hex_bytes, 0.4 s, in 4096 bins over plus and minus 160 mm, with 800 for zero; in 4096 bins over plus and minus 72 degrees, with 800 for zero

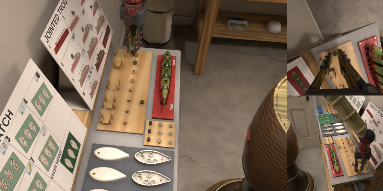R -23 799 964, 0 100 -1, 90 0 -43, 23. Base. Camera 852, 2 76 65, 100 -2 0

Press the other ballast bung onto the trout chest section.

7FD7FD82B800800800D2E800800800
